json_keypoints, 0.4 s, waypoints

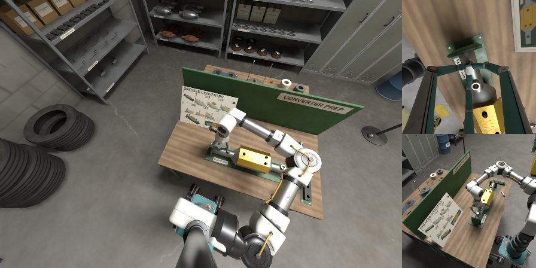R 454 52 137, 0 0 -100, 75 -66 0, 18, tips 0 -15 199, 14 8 199, -13 7 199. Base. Camera 98 21 990, 41 19 -89, 41 -91 0
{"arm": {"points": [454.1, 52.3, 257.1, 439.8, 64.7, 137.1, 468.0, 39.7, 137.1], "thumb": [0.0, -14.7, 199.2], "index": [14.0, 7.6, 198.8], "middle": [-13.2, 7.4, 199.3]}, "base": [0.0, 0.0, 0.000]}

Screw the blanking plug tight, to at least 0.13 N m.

{"arm": {"points": [454.9, 52.8, 257.2, 456.8, 63.2, 137.2, 452.3, 41.4, 137.3], "thumb": [0.0, -7.7, 196.2], "index": [5.2, 3.6, 195.8], "middle": [-4.0, 1.4, 195.4]}, "base": [0.0, -0.1, 0.000]}
